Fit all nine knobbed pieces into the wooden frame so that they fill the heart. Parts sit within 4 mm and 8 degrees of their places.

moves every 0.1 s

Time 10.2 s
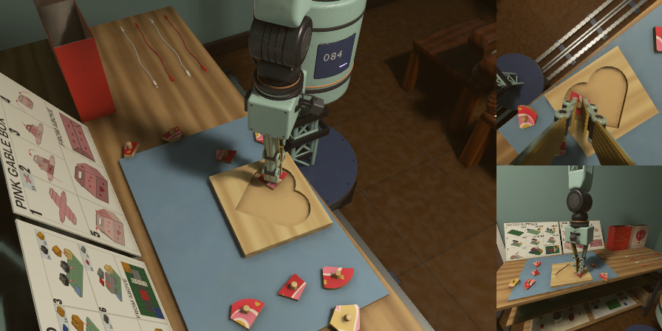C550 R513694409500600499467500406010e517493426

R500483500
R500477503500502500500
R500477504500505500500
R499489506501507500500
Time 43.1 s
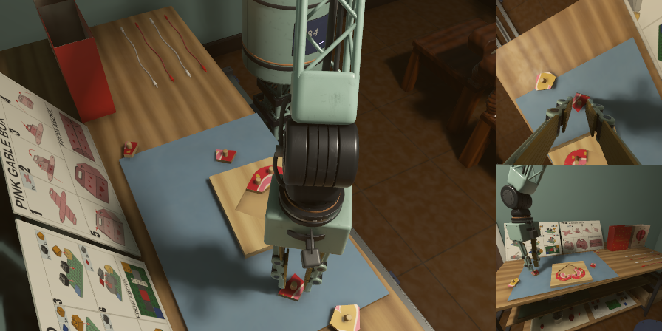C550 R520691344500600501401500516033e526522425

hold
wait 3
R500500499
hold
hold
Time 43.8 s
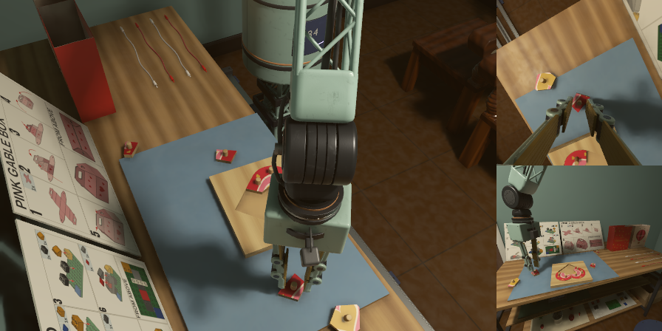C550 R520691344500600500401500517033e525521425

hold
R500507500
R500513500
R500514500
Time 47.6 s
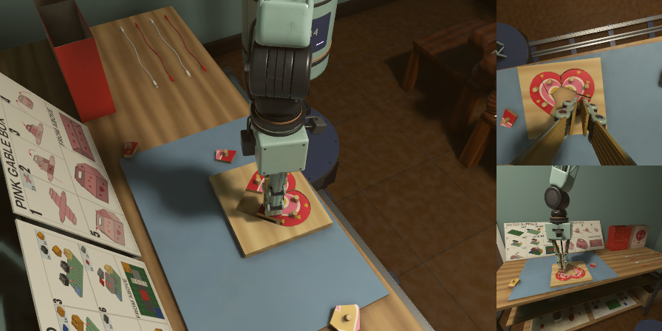C550 R511691385500600500514500401010e518502440

R501506500
R500506500
R501506499
R502505498
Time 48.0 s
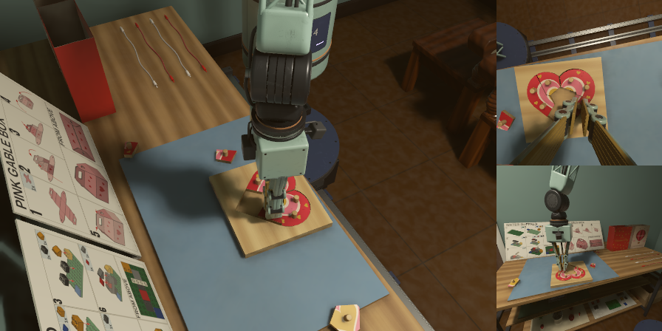C550 R512694384501600500514500401010e518504438

R501504498
R500503499500500500510
hold
hold
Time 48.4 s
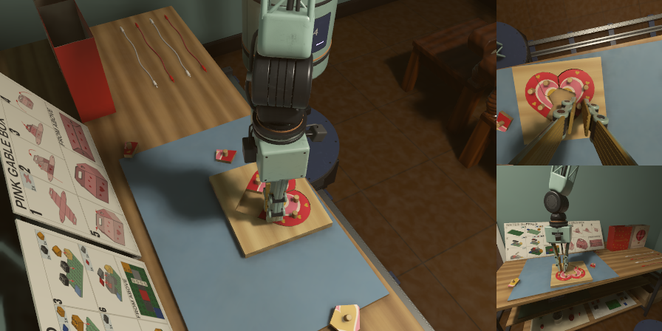C550 R512695384500600500514500401020e518505438

hold
hold
hold
R500492500
R498483501500500500513
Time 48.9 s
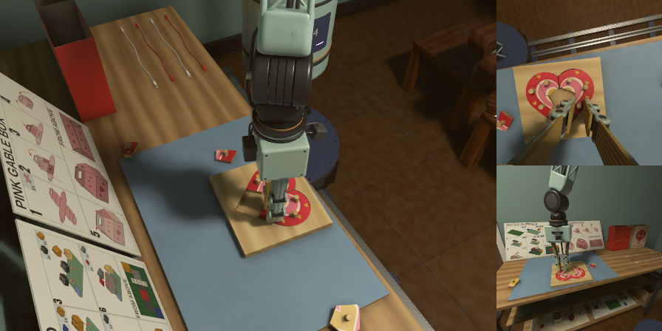C550 R512693384500600500514500401020e518505438

R490479506
R480482512500498500500
R466489521500496500500
R454496528500496500500
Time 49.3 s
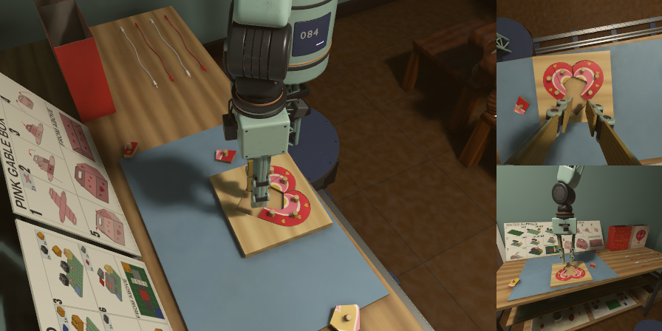C550 R501686391500600499518499402033e513498445

R449501530501496500500
R450500530501495501500
R450499530501495501500
R449500530501495501500
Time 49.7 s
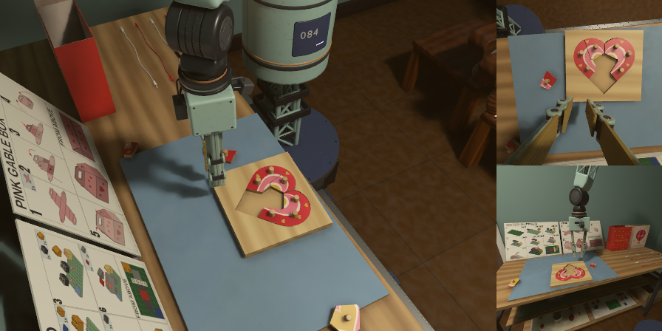C550 R478686404501600499525499403033e497495452

R450501530501495501500
R450500530501495501500
R450500530501496502500
R450500530501496502500
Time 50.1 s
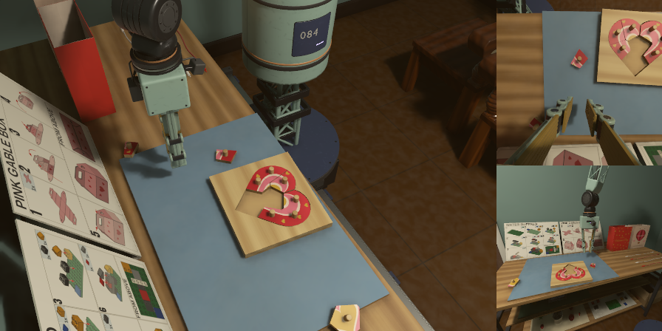C550 R456686418501600499532498405033e480494460

R450500530501495502500
R449500530501495502500
R453500527502496501500
R459501524502496501500
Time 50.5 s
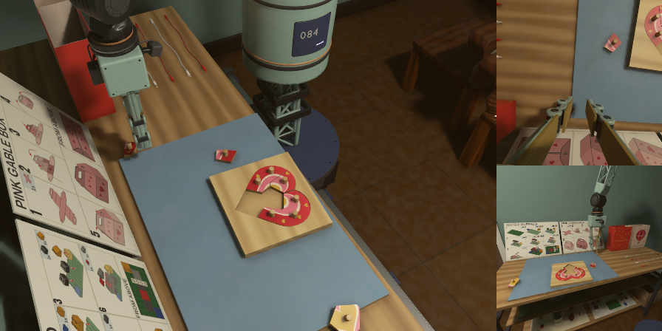C550 R435686430502600499539499408033e465494469

R469506518501497502500
R480510512501498502500
R490511506
R497509501
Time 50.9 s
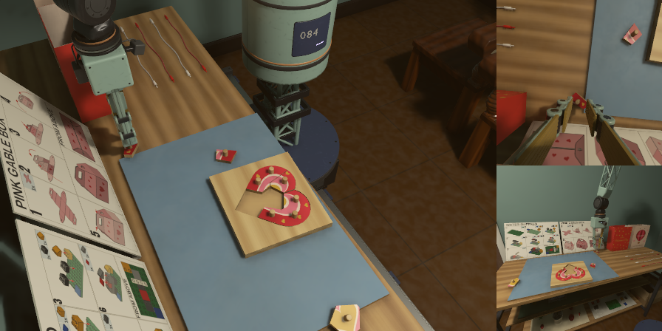C550 R428690435502600500541499409033e457497472

R500504499
hold
hold
R500505501
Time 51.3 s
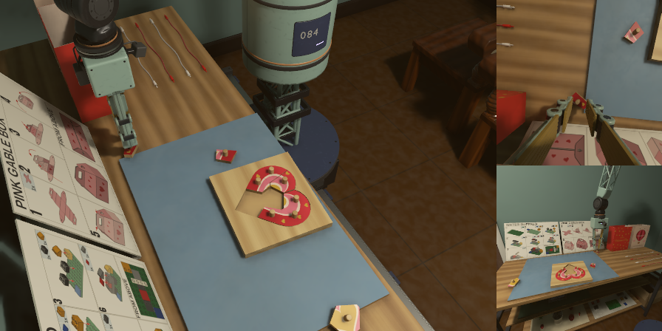C550 R428691435500600500541500409033e457498471

R500509501
R501511501
R501511501
R500510500
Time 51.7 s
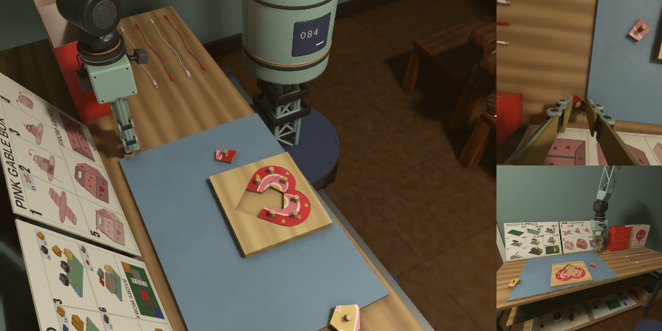C550 R428696436500600500541500409033e456501469

R500508499500500500467
hold
R500501500
hold
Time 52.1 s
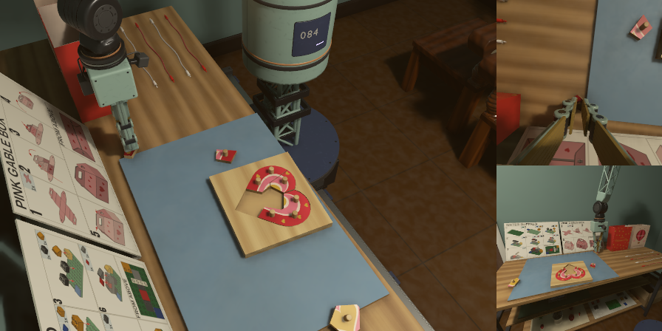C550 R428697435500600500541500409012e455502468

hold
hold
R500499500
R500492500
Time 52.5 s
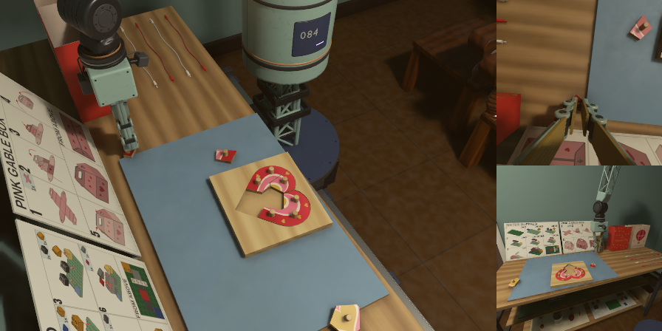C550 R428696435500600500541500409010e455502468

R502483499500501500500
R510477494500507500500
R519476487500514500500
R531481480501522500500
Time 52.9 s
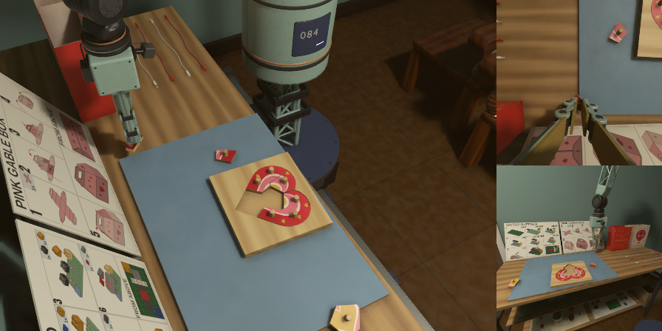C550 R434687431500600500527500404010e462495470

R540486475500528500500
R543493472500530500500
R543497472500531499500
R543500472499531498500
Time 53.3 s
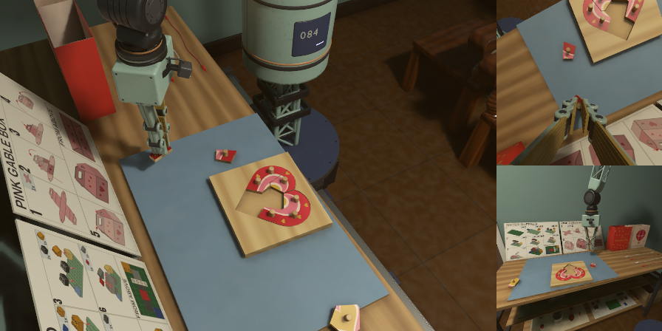C550 R453684419499600501480501402010e477492464

R544501472499531498500
R543500472499531499500
R543501472499531499500
R543500472498531498500
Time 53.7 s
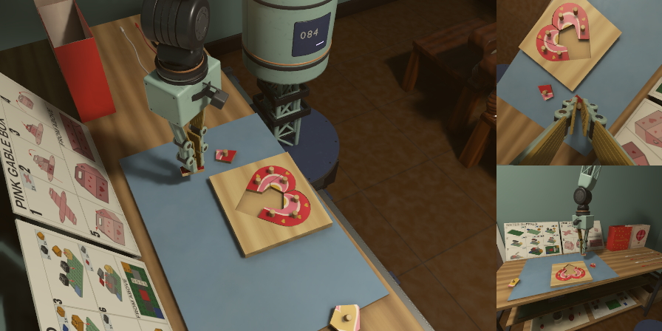C550 R472684407498600501437500422010e490493456

R543500472498531498500
R543500472499531498500
R543503472499531499500
R541507473499530499500
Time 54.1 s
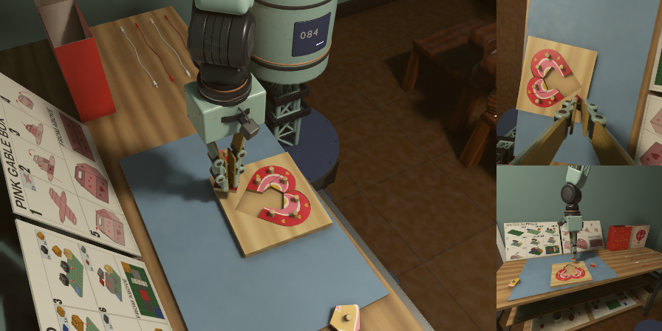C550 R491684395499600501409499459010e504495449

R535510478499525499500
R525512483499518498500
R515511490498511498500
R505510496
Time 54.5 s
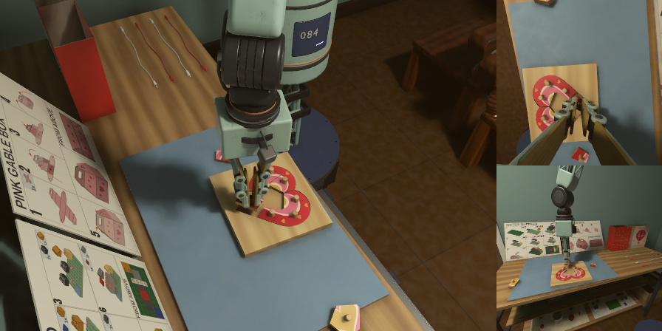C550 R500689388499600501402499482010e511500443

R501507500499501499500
hold
hold
hold
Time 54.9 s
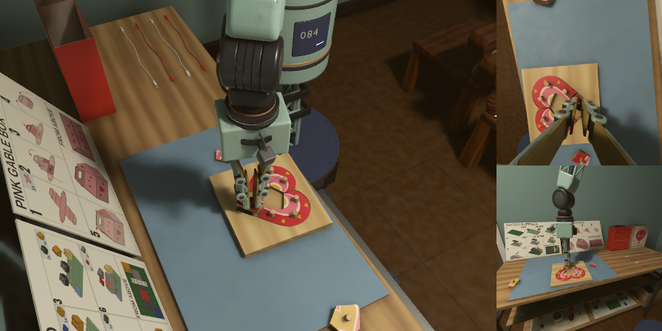C550 R500690388500600500402500483010e511501442

R500501499500497500500
R500503498500494500500
R500503499
R500503500
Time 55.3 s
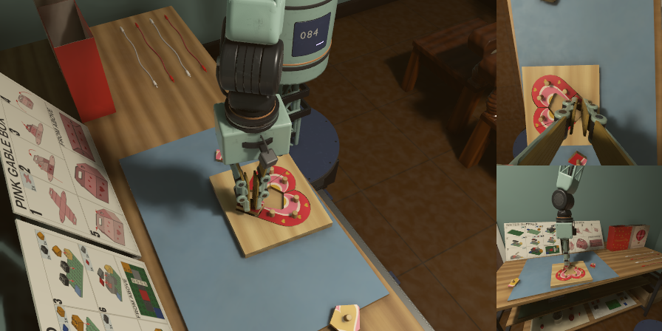C550 R500691388500600500403500477010e511502441

R500504500
R500506500
R499506499
R498505499
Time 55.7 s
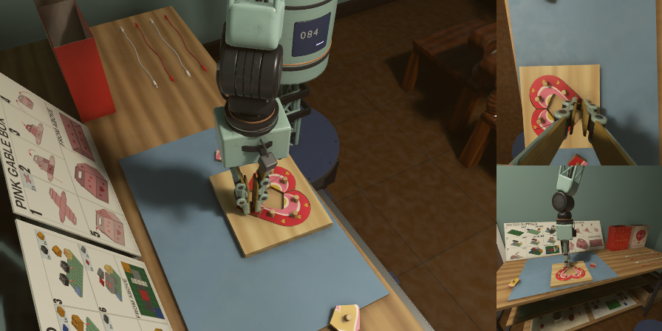C550 R500694388500600500403500477010e510504440

R498505499
R500503500500500500510
R500501500
R500501500
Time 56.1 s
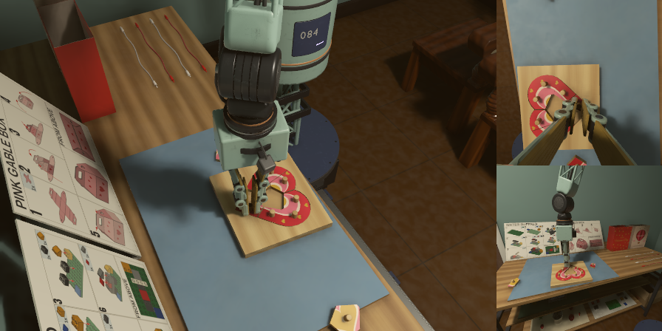C550 R500695388500600500403500477015e510505439

hold
hold
hold
R500492500
R500483502500501500513
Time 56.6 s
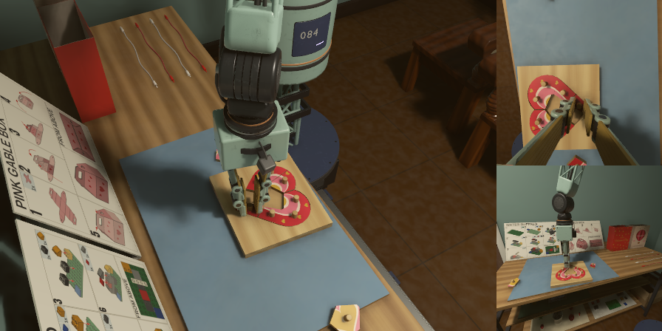C550 R500694388500600500403500477020e510504440

R497479510500505500500
R492482520500511500500
R486488534500519500500
R483496546500526500500
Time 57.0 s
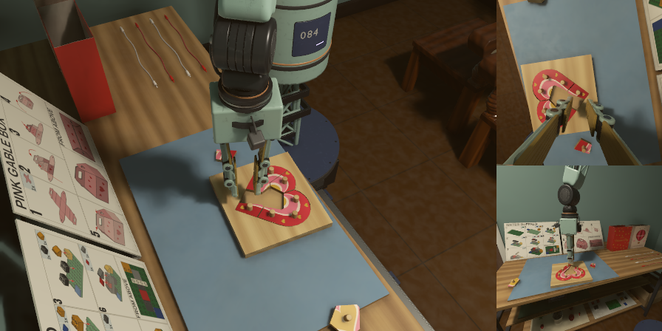C550 R497686397500600500400500494033e508496448

R481500550501529500500
R481500550501528500500
R482500546501526500500
R485502541502523500500
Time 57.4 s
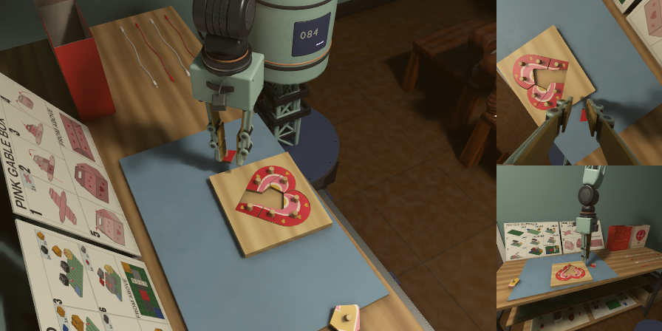C550 R489686418500600498407501536033e500490456

R489506531502517500500
R493510521502511500500
R496511510502506500500
R499509502
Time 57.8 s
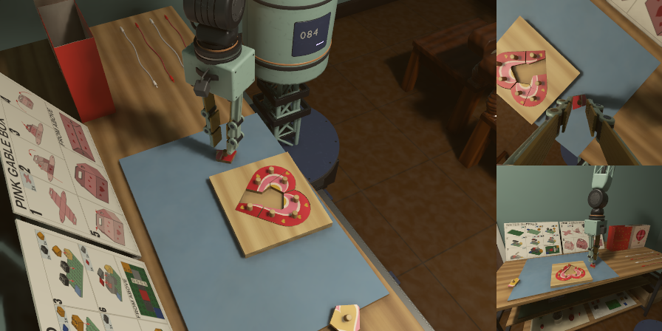C550 R485690428500600499416501554033e495491457

hold
R500502500
hold
hold
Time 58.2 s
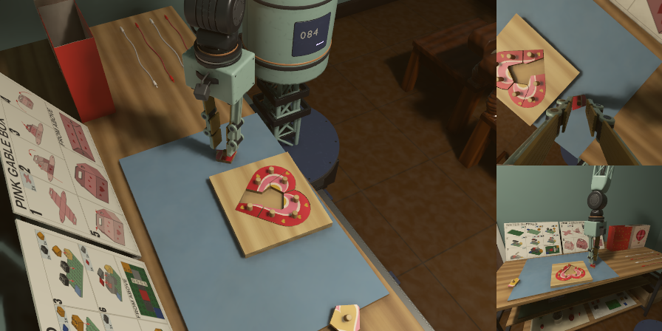C550 R485691428500600500416500554033e495492456

R500507500
R501514500
R500515500
R500509500500500500466
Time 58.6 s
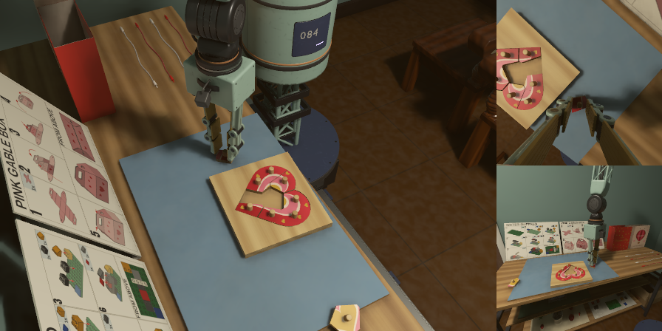C550 R485695428500600500416500554033e494496452

R500504500
hold
hold
hold
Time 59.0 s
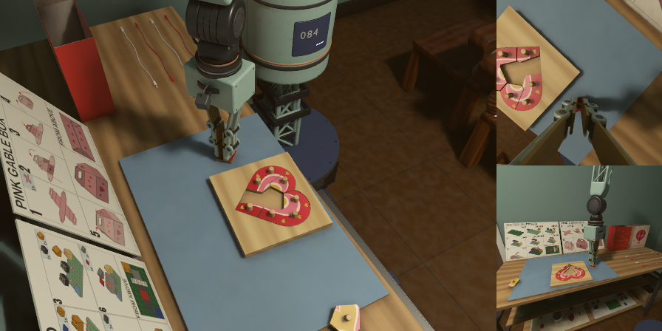C550 R485696428500600500416500554010e493496451

hold
R500499501
R500491500
R500483499500498500500
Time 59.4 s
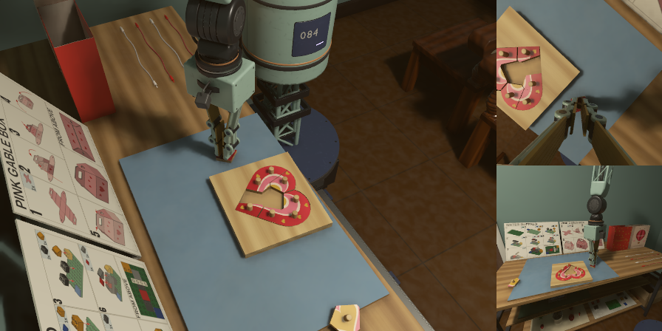C550 R485695428500600500416500554010e494495453

R502477497500491500500
R503477493500482500500
R506481490501470500500
R507488486501461500500
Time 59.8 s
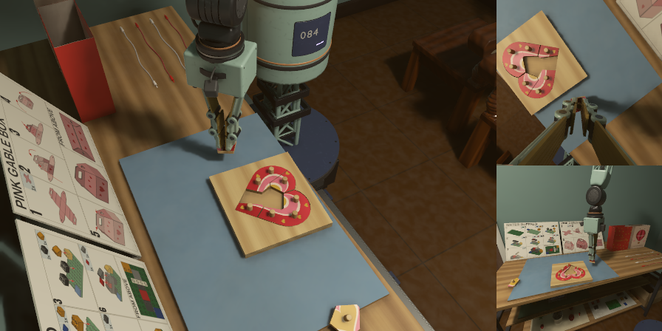C550 R486685426500600500404500528010e498488459

R508495484500458500500
R508498484500458500500
R508500485499458500500
R508500485499458499500
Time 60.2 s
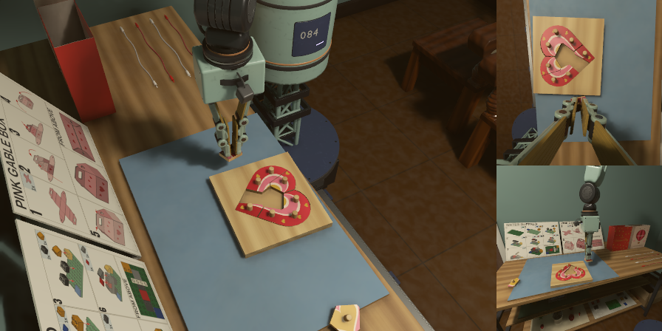C550 R490684419499600501407500464010e502488457

R508500485499458499500
R508501484499457500500
R508500485499458500500
R507500485500458500500
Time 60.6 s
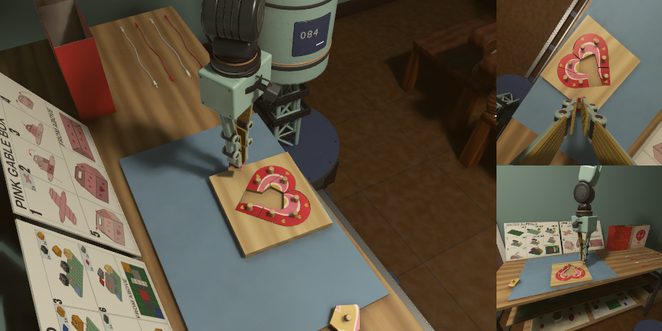C550 R494684412500600500448500414010e505490454

R507500485500458499500
R508500485499458499500
R508500485499459500500
R508500485499459500500
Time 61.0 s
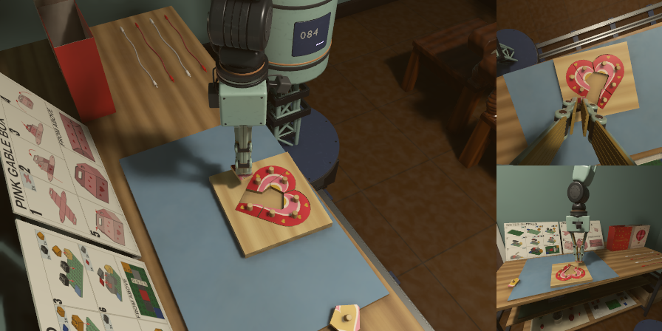C550 R497684405500600500510500401010e508492452

R507501486499459500500
R507502486499460499500
R508505486499462499500
R506509488500467500500
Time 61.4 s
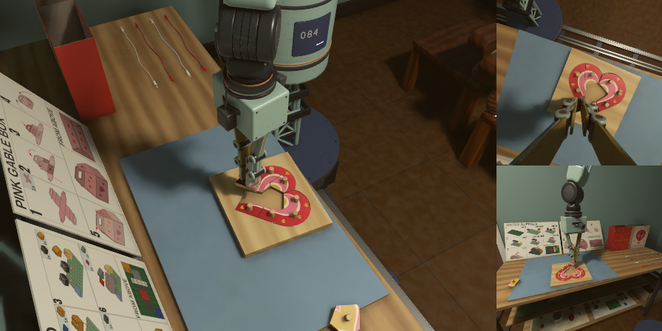C550 R500685399500600500566500425010e510494449

R504511491499475500500
R503511495499485500500
R501509498499494500500
R500506500
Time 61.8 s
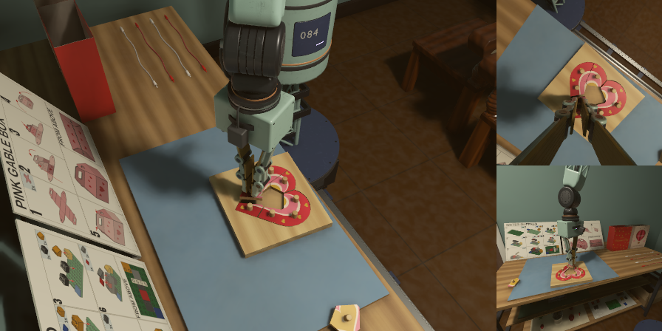C550 R501690396500600500583500444010e511498445

R500503500
hold
hold
R500501500500499500500
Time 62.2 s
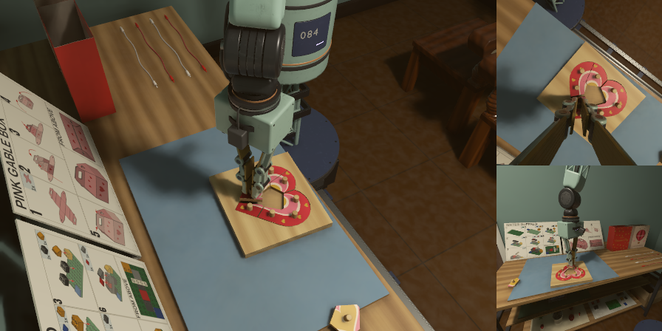C550 R501690396500600500583500444010e511498445

hold
R500500500
R500500501
R500502501
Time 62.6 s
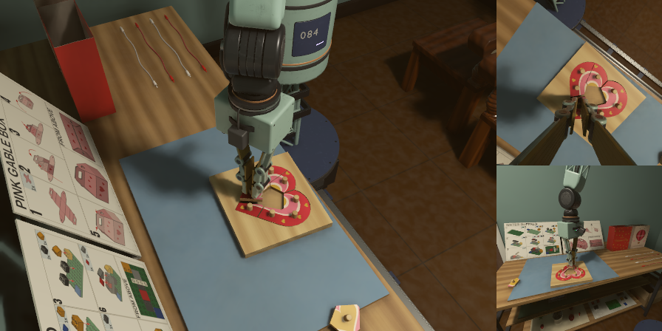C550 R501691396500600500583500445010e511499445

R500505501
R500506500
R500506500
R499506500
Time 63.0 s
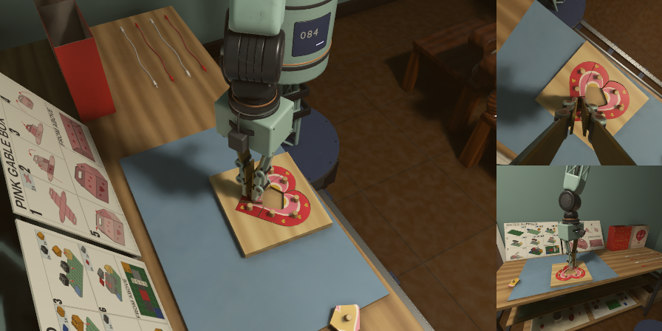C550 R501693396500600500583500445010e511500443

R498505500
R499504500
R500502500500500500510
R500501500
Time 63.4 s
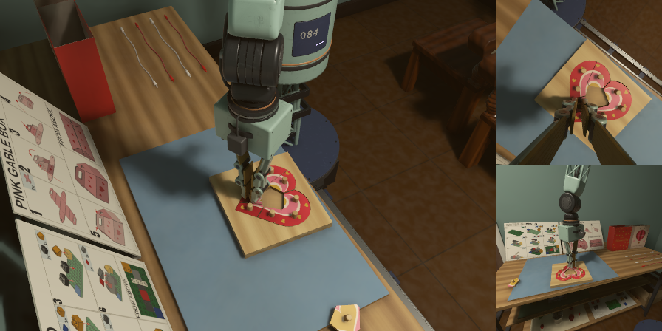C550 R501695396500600500583500445015e510501442

hold
hold
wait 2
R500492500
R501484499500501500513
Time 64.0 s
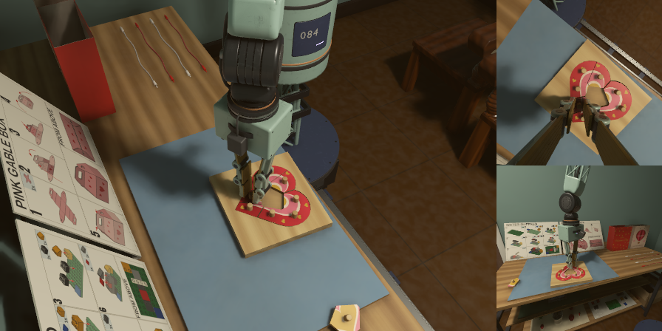C550 R501694396500600500583500445020e510501443

R506479492500502500500
R512482481500504500500
R520489469501507500500
R527496459501509500500
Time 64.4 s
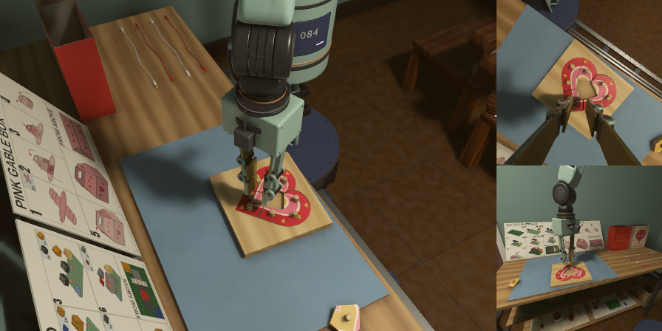C550 R506686389500600500580500439033e515498444

R530501454500510500500
R529502454499510500500
R529500454499510499500
R530501454499510499500
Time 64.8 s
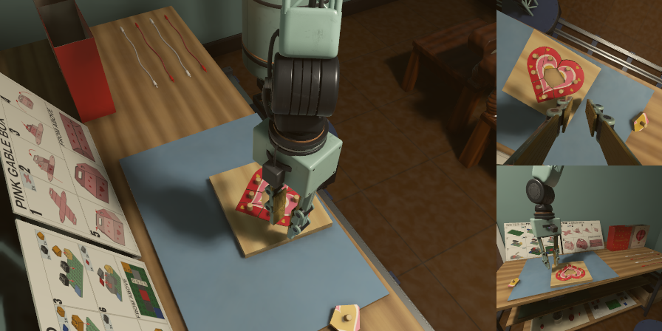C550 R519686369500600502569502428033e525506436

R529501454498510500500
R530501455497510500500
R529501455498510499500
R529501455498510499500
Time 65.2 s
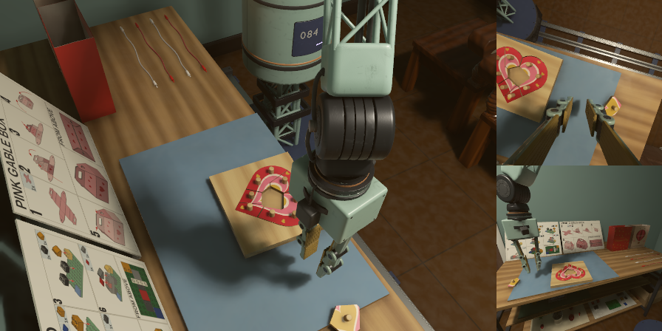C550 R532686348499600502557502418033e533516428

R526502458498509499500
R524501463497508499500
R518505472497506499500
R512509482498504499500
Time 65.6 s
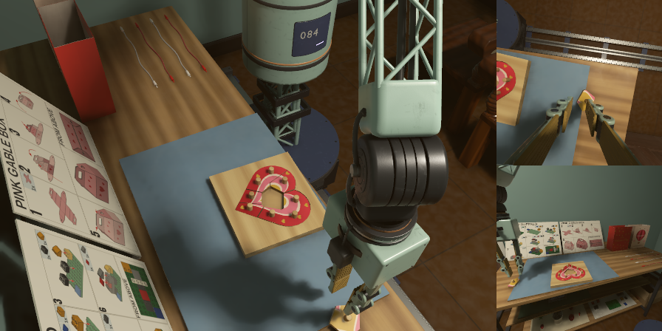C550 R542687333500600502546502411033e539527422

R506510490
R501508497
R499504500
hold
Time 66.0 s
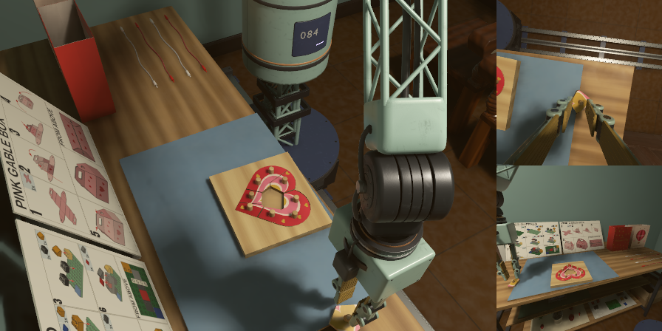C550 R544690330500600501545501411033e540530420

R500500500499500500500
hold
R500501500
R500505500
